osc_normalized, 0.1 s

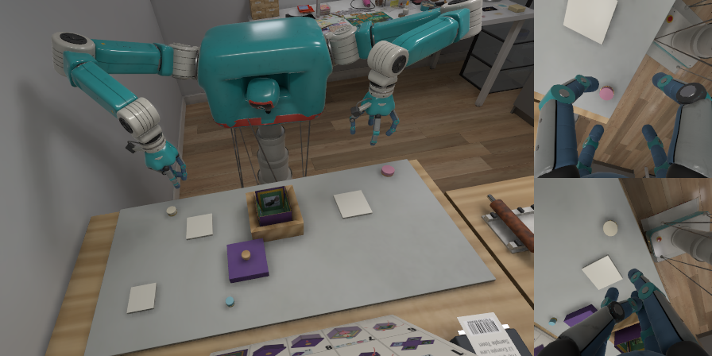R 439 -277 160, -3 6 -100, -41 91 6, 0, tips 0 21 112, 18 0 131, 0 24 130, -17 0 131. L 346 298 189, -1 0 -100, -21 -98 0, 84, tips 0 52 124, 45 0 124, 0 -45 124, -45 0 124. Base. Camera 1021 14 729, -70 -4 -72, 4 100 -9

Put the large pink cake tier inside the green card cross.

[-0.003, -0.009, 0.005, 0.000, 0.000, 0.000, 1.00, 0.000, 0.000, 0.000, 0.000, 0.000, 0.000, 0.000, 0.000, 0.000, 0.000, 0.000, 0.000, 0.001, 0.074, -0.118, -0.008, -0.010, -0.053, -0.04, 0.000, -0.017, 0.000, -0.026, 0.000, 0.000, 0.000, 0.026, 0.000, 0.020, 0.000, 0.000, 0.000, 0.000, 0.001]
